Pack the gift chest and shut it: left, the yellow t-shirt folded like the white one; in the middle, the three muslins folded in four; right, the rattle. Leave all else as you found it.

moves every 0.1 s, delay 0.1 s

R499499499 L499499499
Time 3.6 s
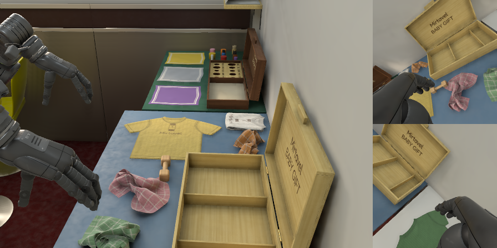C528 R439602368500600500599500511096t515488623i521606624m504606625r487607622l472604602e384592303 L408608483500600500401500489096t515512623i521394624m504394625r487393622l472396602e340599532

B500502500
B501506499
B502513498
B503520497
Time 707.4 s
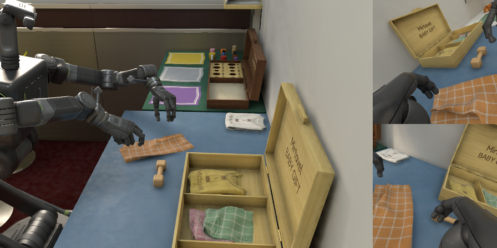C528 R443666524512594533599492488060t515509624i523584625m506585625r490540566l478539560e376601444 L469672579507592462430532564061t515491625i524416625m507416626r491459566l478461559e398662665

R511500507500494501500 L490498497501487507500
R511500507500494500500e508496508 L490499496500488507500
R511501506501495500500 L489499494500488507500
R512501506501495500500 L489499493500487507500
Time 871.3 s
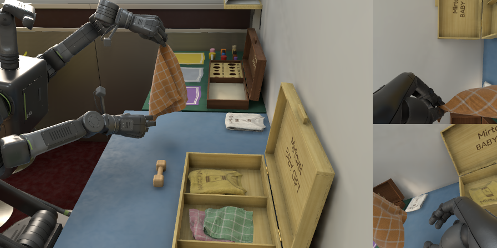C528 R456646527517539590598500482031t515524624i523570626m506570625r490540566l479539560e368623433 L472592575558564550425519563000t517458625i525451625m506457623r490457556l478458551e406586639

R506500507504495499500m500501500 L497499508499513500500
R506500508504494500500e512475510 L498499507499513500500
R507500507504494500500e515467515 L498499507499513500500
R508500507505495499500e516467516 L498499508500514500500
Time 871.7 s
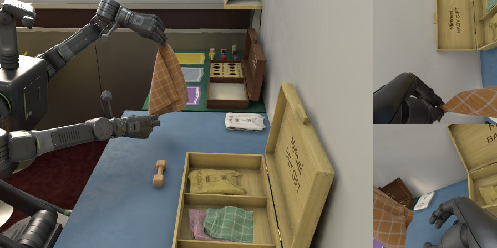C528 R458646530510533594599500490032t515523624i523570626m506570625r490540566l479539560e372615437 L472591577567565537438520576000t517458625i525451625m506457623r490457556l478458551e405590648

R508502506504495499500e516473518 L498500508500514501500
R507500506504495500500 L498499507500513501500
R507500506504495500500 L497499507500513500500
R506501507505495500500 L497500507500513500500
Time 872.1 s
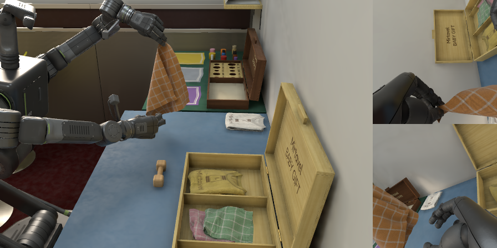C528 R462647532503527596600500497032t515523624i523570626m506571625r490540566l479539560e379606444 L472592579572565524454520586000t517458625i525451625m506457623r490457556l478458551e404595656

R506501508505495500500e514503510 L498500507499514500500
R507501507504495500500e513505509 L498500507499514500500
R507501507504495500500e515505510 L498499507500513500500
R507502508504495500500e513507510 L497499507500513500500
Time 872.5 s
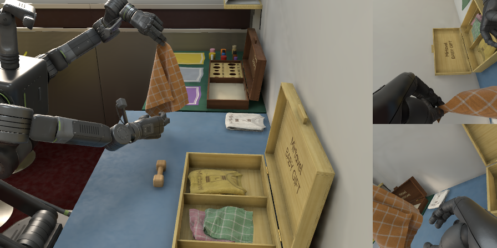C528 R465648535495521598600500505032t515523624i523570626m506571625r490540566l479539560e384607448 L471592581576565509471520594000t517459625i525451625m506457623r490457556l478458551e402600662

R506501508505495500500e513507510 L497499506500514500500
R506501508505495500500e513509510 L498500507500514500500
R507501508504495500500e514510511 L498499507500513500500
R507501508504494501500e513510511 L497499507500513500500
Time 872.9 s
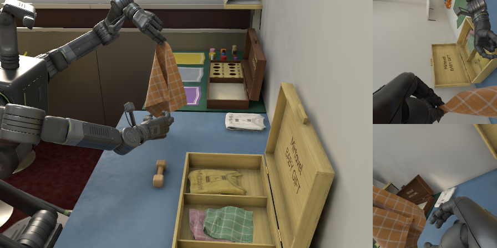C528 R467648539488514598599500512032t515523624i523570626m506571625r490540566l479539560e389610452 L471592583576565494490520597000t517459625i525451625m506457623r490457556l478458551e401605666

R506501507504495501500e512511510 L497500506500513500500
R505500507504496500500 L498499505500512500500
R504500506503496500500 L498500505500510500500
R503501504502497501500 L498499503500508500500
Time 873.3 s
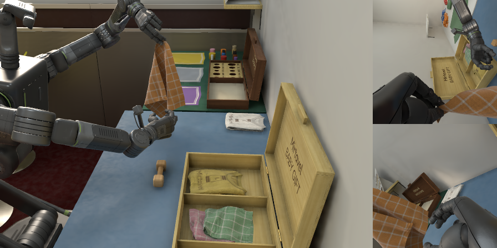C528 R470649542481509598598500519032t515523624i523570626m506571625r490540566l479539560e393613455 L470592585574565482505520598000t517459625i525451625m506457623r490457556l478458551e401608668

R502500502502498501500 L498499502500505500500
R500499501
L499499500501501500500
hold
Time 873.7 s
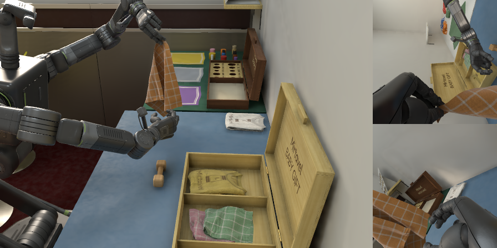C528 R471649543479507597598501521032t515523624i523570626m506571625r490540566l479539560e395615458 L470592586573565478511520597000t517459625i525451625m506457623r490457556l478458551e401610668

hold
hold
hold
hold
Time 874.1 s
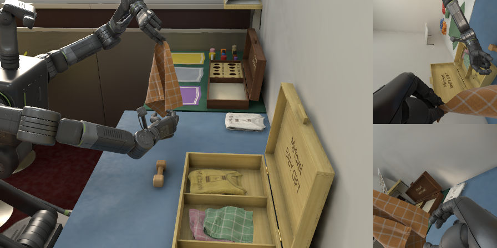C528 R471649543479507597598501521032t515523624i523570626m506571625r490540566l479539560e395615458 L470592586573565478512520597000t517459625i525451625m506457623r490457556l478458551e401610668

hold
hold
R499499500
hold
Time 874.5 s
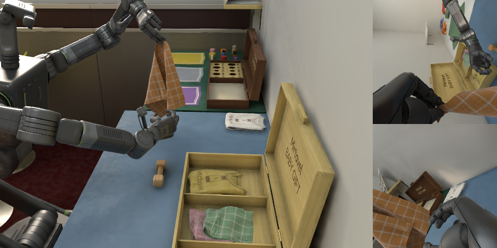C528 R471649543479507597598501521032t515523624i523570626m506571625r490540566l479539560e395615458 L470592586573565478512520597000t517459625i525451625m506457623r490457556l478458551e401610668

L498499499
hold
hold
hold
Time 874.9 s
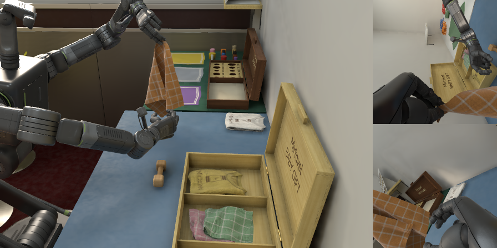C528 R471649543479507597598501521032t515523624i523570626m506571625r490540566l479539560e395615458 L470593586573565478512520597000t517459625i525451625m506457623r490457556l478458551e401610668

hold
hold
hold
hold
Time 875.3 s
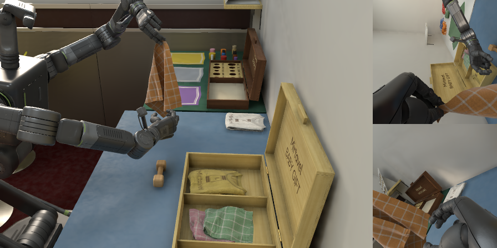C528 R471649543479507597598501521032t515523624i523570626m506571625r490540566l479539560e395615458 L470593586573565478512520597000t517459625i525451625m506457623r490457556l478458551e401610668

hold
hold
hold
hold
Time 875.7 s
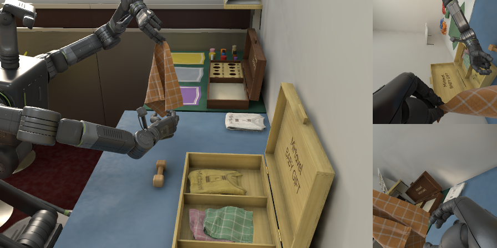C528 R471649543479507597598501521032t515523624i523570626m506571625r490540566l479539560e395615458 L470593586573565478512520597000t517459625i525451625m506457623r490457556l478458551e401610668

hold
hold
hold
hold
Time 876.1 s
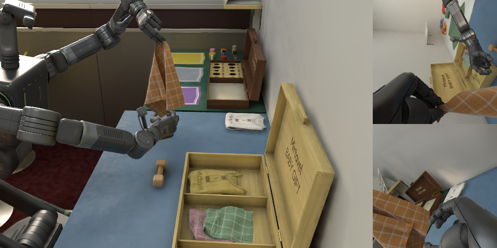C528 R471649543479507597598501521032t515523624i523570626m506571625r490540566l479539560e395615458 L470593586573565478512520597000t517459625i525451625m506457623r490457556l478458551e401610668

hold
R501498502500499499500
R502497504501498500500
R504495507502496500500
R507494510502495500500
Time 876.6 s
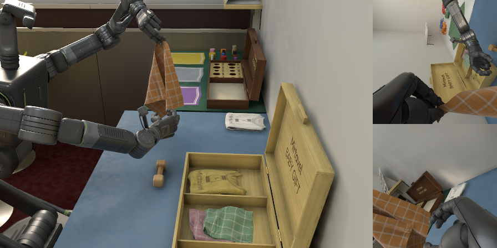C528 R471648544477506597597500523032t515523624i523570626m506571625r490540566l479539560e397615460 L470593586573565478512520597000t517459625i525451625m506457623r490457556l478458551e401610668

R508493514502493500500
R508492516502491500500
R507492517502490501500
R505493517502490501500
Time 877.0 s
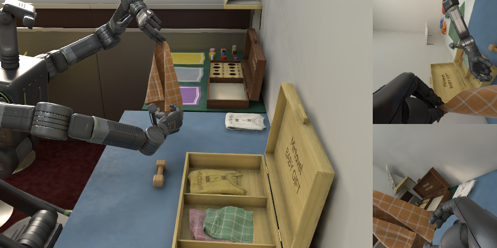C528 R475646550466504594594500534032t515523624i523570626m506571625r490540566l479539560e403616471 L470593586573565478512520597000t517459625i525451625m506457623r490457556l478458551e401609668

R504494518501490500500
R502494518501490500500
R500494519500488500500
R499495519500488500500e513519535
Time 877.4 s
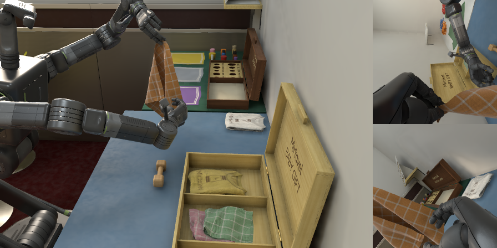C528 R476644557452502588588500548032t515523624i523570626m506571625r490540566l479539560e409620483 L470593586573565478512520597000t517459625i525451625m506457623r490457556l478458551e401609668

R498496520500490500500e511521532
R498497519500493500500
R498497516500495500500
R497498513
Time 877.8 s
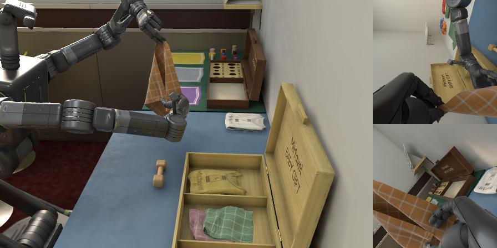C528 R475643565440502580580500560032t515523624i523570626m506571625r490540566l479539560e412627495 L470593586573565478512520597000t517459625i525451625m506457623r490457556l478458551e401610668

R498498509501499500500
R498498506
hold
hold
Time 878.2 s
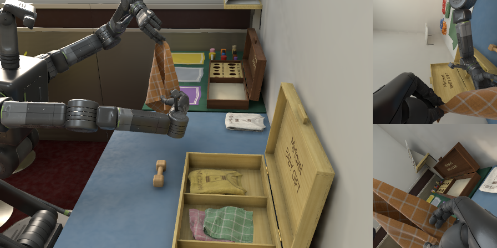C528 R475642569439502579579500561032t515523624i523570626m506571625r490540566l479539560e412628498 L470593586573565478512520597000t517459625i525451625m506457623r490457556l478458551e401610668

hold
hold
hold
hold
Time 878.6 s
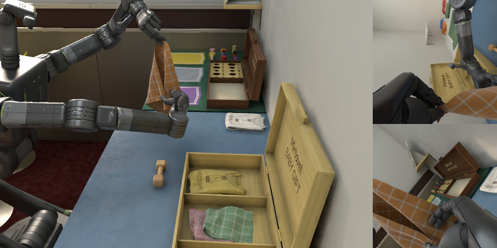C528 R475642569439502579579500561032t515523624i523570626m506571625r490540566l479539560e412628498 L470593586573565478512520597000t517459625i525451625m506457623r490457556l478458551e401610668

hold
R498499498
hold
hold
